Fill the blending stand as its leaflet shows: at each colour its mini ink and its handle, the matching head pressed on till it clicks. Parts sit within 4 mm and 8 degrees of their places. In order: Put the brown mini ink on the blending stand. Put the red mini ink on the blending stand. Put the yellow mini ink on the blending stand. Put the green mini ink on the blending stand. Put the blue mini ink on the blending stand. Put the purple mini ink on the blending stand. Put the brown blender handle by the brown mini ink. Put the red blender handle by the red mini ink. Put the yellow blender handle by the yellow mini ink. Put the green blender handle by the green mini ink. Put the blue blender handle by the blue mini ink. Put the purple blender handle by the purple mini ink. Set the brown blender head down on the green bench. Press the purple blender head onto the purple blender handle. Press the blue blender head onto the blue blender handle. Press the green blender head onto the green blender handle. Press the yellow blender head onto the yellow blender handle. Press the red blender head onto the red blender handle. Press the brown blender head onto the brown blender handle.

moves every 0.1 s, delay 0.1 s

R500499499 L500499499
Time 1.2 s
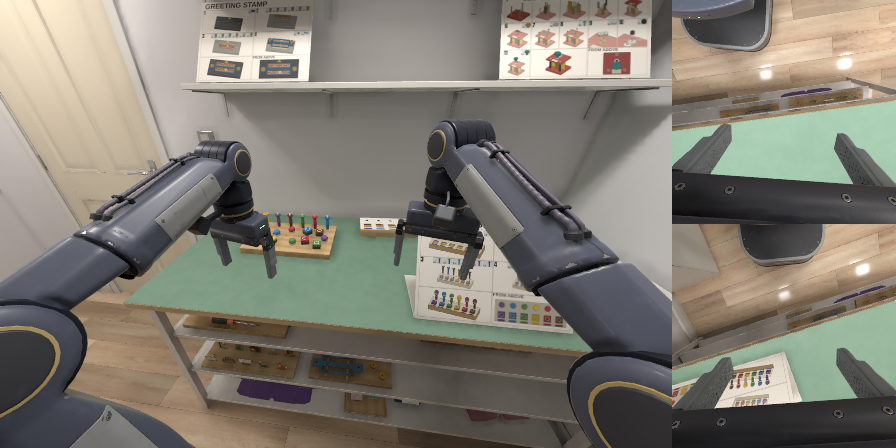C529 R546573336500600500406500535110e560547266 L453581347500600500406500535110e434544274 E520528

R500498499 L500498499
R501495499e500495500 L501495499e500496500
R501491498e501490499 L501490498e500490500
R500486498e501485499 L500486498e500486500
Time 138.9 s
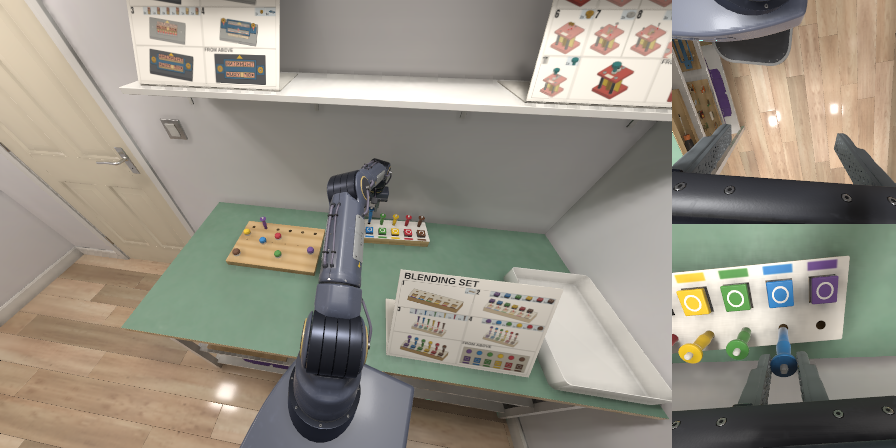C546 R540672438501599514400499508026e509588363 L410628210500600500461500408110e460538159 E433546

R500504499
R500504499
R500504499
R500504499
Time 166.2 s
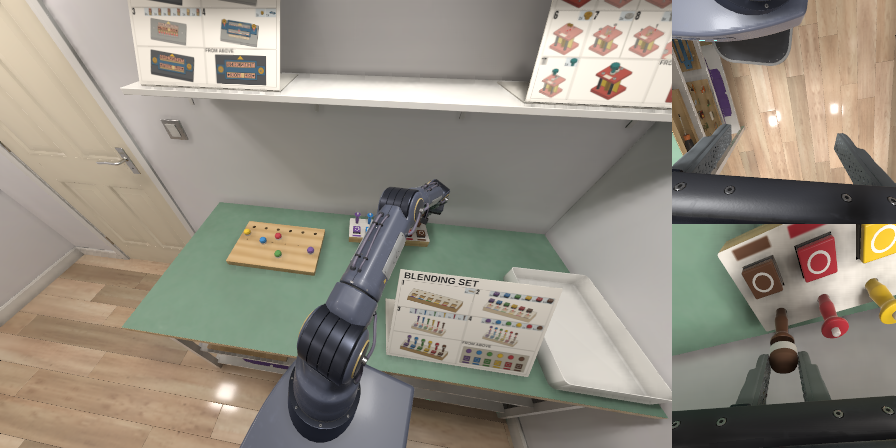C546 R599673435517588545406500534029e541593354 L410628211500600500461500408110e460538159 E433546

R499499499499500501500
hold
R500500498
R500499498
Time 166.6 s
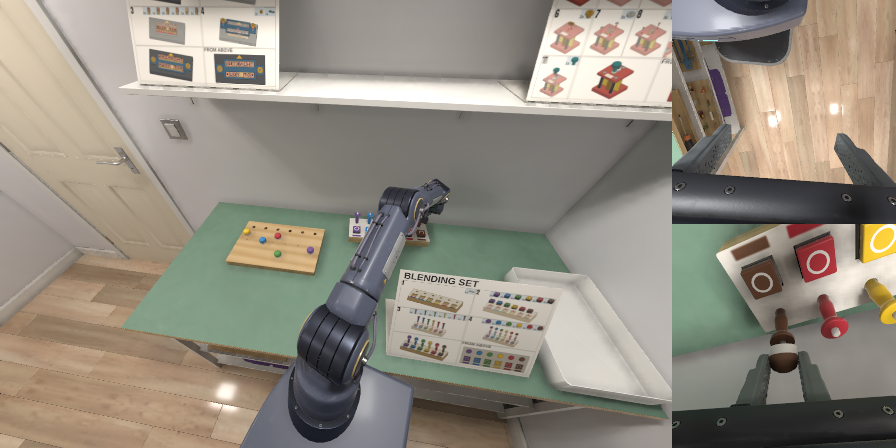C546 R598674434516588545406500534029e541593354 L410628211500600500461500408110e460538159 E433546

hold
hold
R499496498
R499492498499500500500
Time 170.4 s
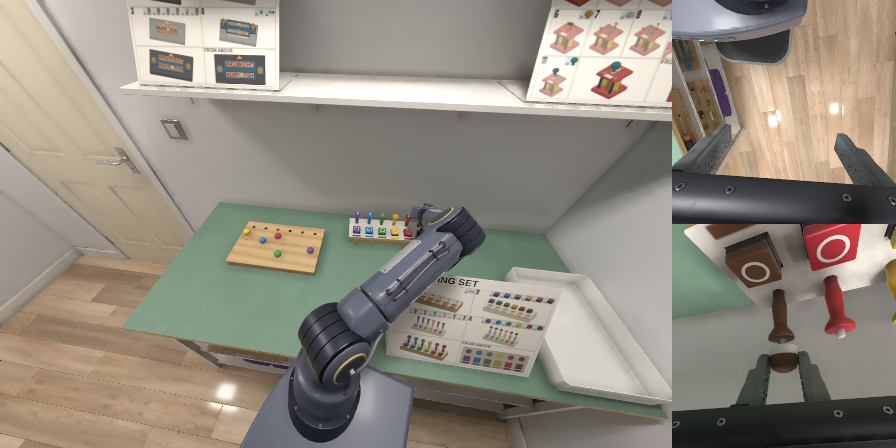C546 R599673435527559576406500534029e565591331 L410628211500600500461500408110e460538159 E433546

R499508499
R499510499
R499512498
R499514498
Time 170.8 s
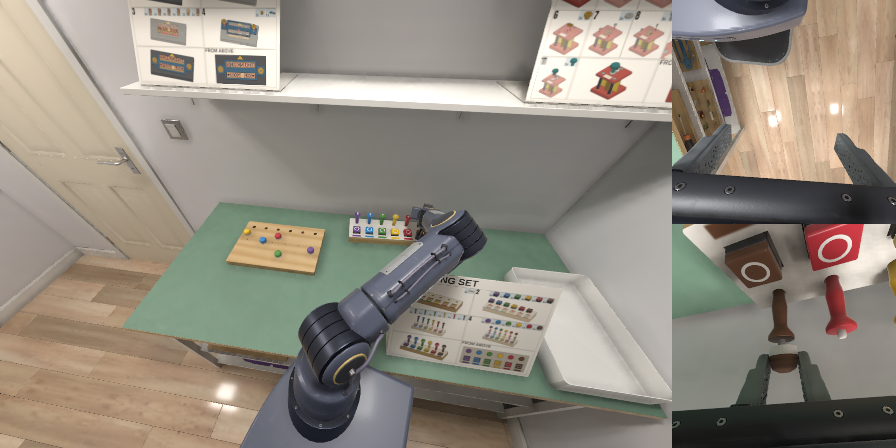C546 R599673436528558576406500534029e567593330 L410628211500600500461500408110e460538159 E433546

R498516498
R498515498
R500500500500500500500
hold
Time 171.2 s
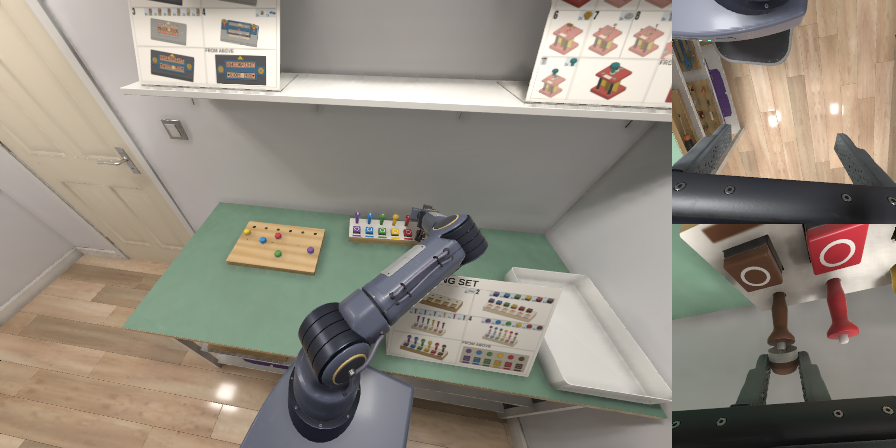C546 R600674436528557577406500534029e568595330 L410628211500600500461500408110e460538160 E433546

hold
hold
hold
hold
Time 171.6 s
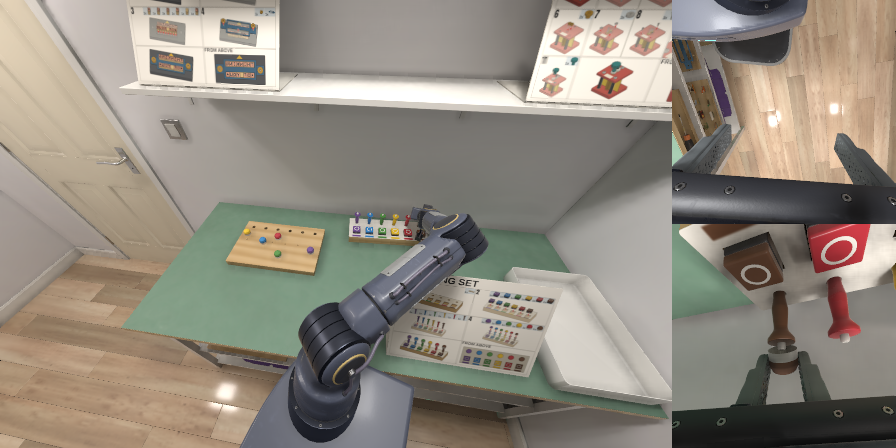C546 R599674436528558577406500534029e567594329 L410628211500600500461500408110e460538159 E433546

R499501499
R499503499499500501500
R499506499498500501500
R499508499498500501500
R499510498
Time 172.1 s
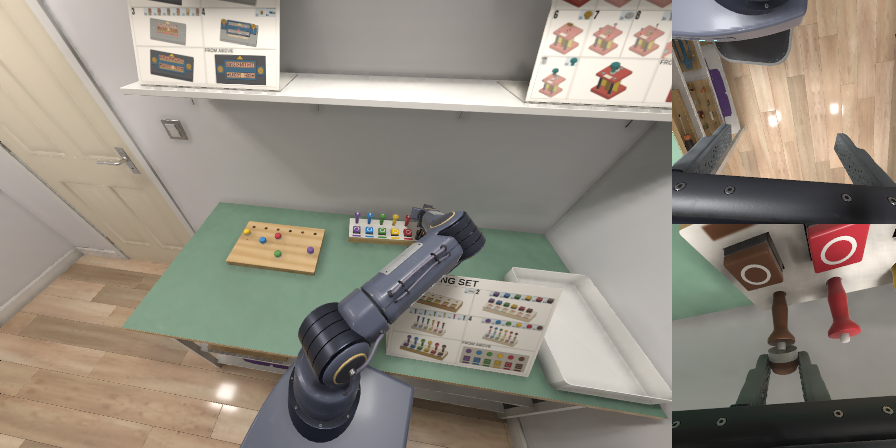C546 R600674437527559576406500534029e566594331 L410628211500600500461500408110e460538159 E433546

R499513498
R499515498
R499518497
R498520497
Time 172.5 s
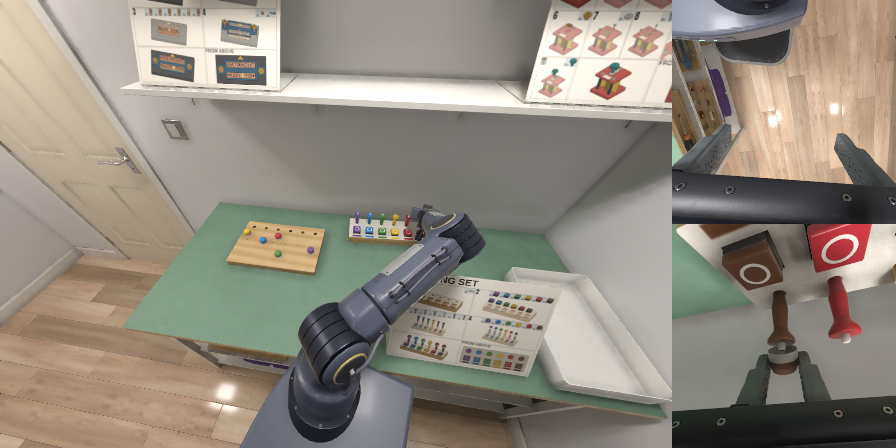C546 R600674437528557577406500534029e568596331 L410628211500600500461500408110e460538160 E433546

R500501501500500500500
hold
hold
hold
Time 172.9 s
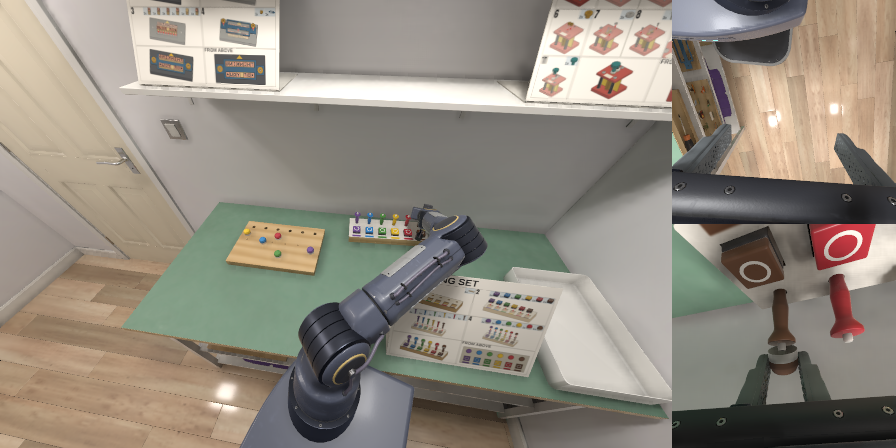C546 R600674437528557577406500534029e567595330 L410628211500600500461500408110e460538159 E433546

hold
hold
hold
R499504499498500501500
R499507499497500502500
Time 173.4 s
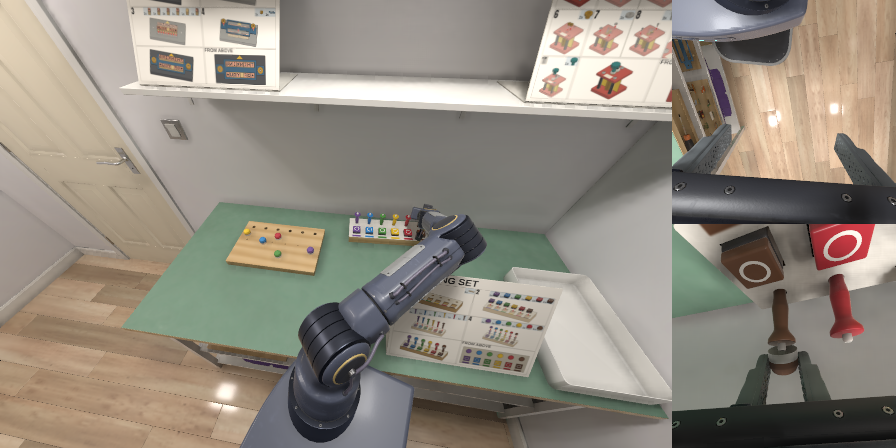C546 R600674437528558577406500534029e566595331 L410628211500600500461500408110e460538159 E433546

R499509499497500501500
R499511498
R499513498
R499516498
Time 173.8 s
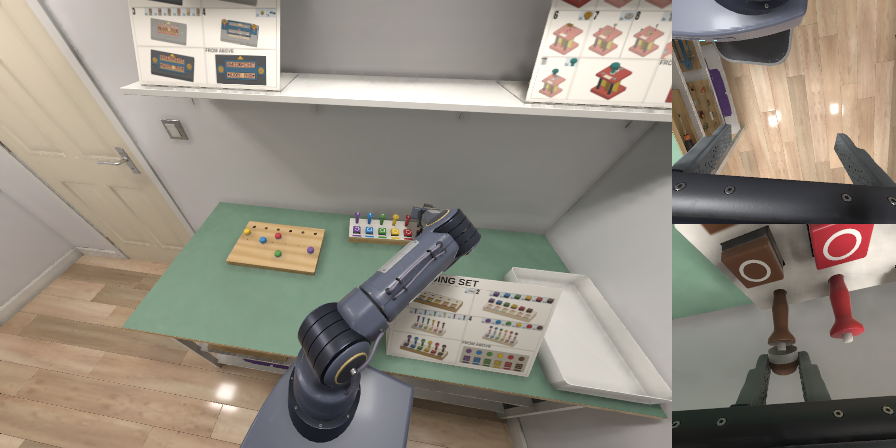C546 R600674438528558576406501534029e565594333 L410628211500600500461500408110e460538160 E433546

R499518497
R498520497
R498523496
R498525496
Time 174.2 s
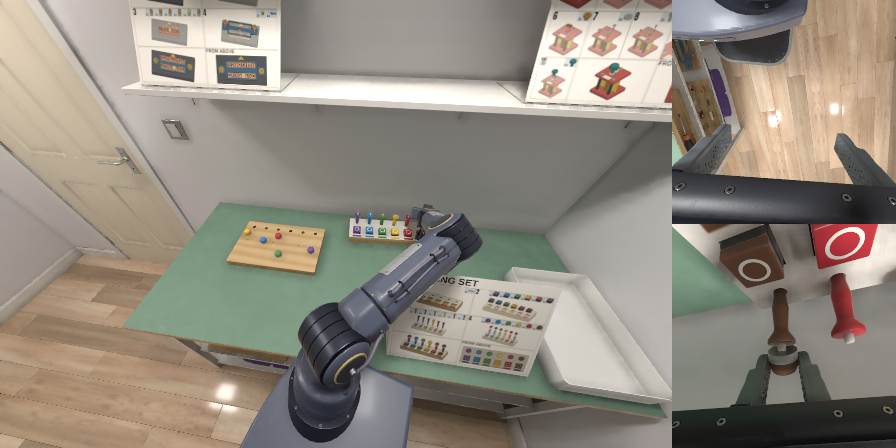C546 R601675439528557577406501534029e567597332 L410628211500600500461500408110e460538160 E433546

R498528496
R501502502500500500500
hold
hold
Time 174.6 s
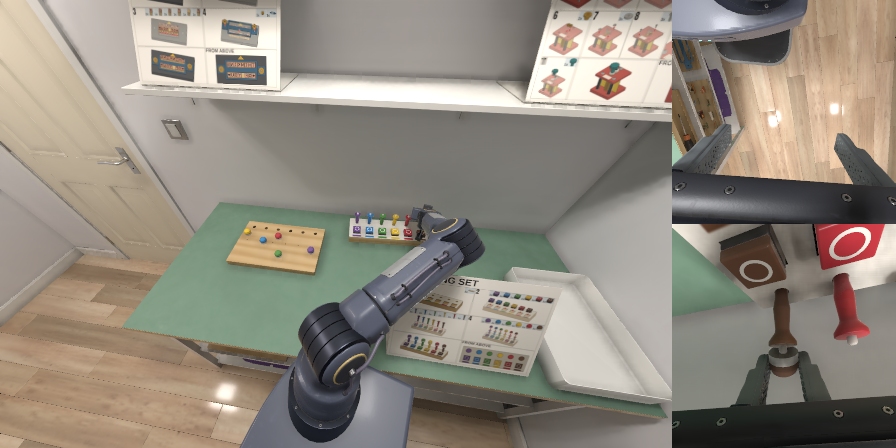C546 R601675438529556578406501534029e567597331 L410628211500600500461500408110e459538159 E433546

hold
hold
hold
hold
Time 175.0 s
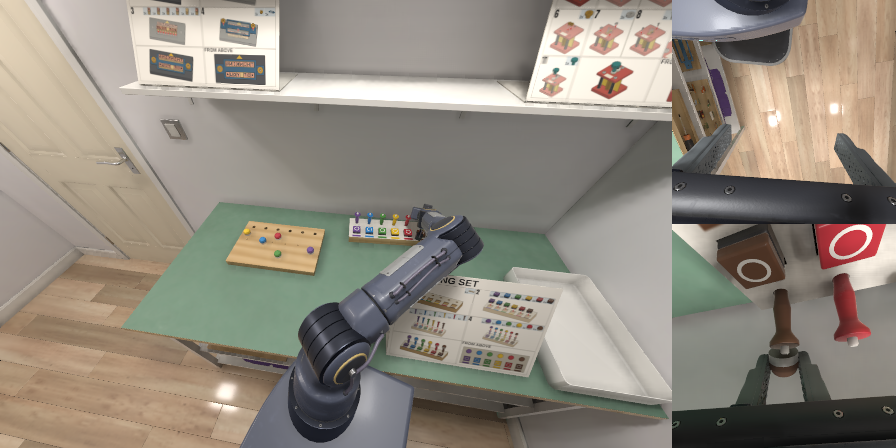C546 R601675439529556577406501534029e567597331 L410627211500600500461500408110e460538159 E433546

R499495499
R499490498
R500487498
R500489499
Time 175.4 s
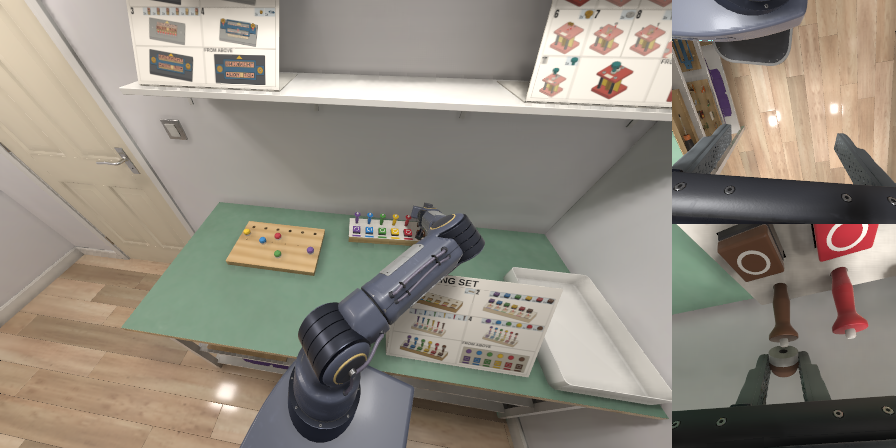C546 R601672438529556578406501534029e566594331 L410628211500600500461500408110e460538159 E433546

R500493500
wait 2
R499499499
R499500499
R499503498498500501500
